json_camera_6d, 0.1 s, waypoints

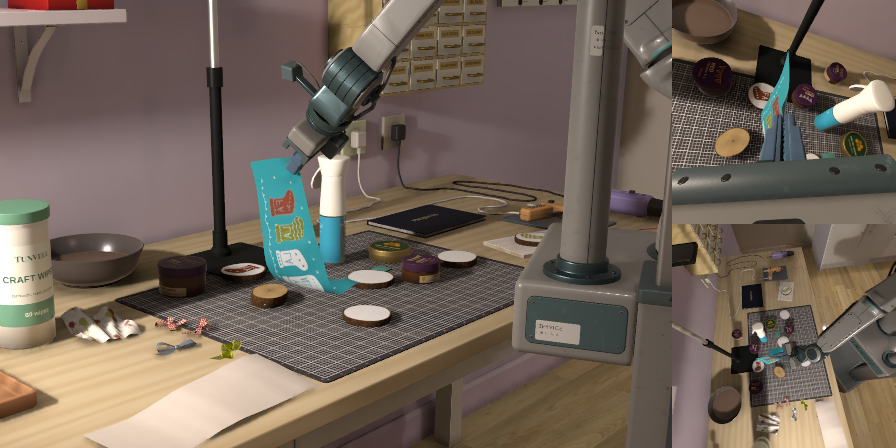R -64 -96 1557, -40 51 77, 55 -54 64, 2. Camera 516, 1 -97 -25
{"arm": {"position": [-0.064, -0.096, 1.557], "rotation": [-0.737, -0.673, 0.065, 0.548, -0.539, 0.640], "gripper": 0.002}}

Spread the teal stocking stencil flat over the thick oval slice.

{"arm": {"position": [-0.095, -0.040, 1.529], "rotation": [-0.742, -0.667, 0.063, 0.544, -0.545, 0.637], "gripper": 0.004}}
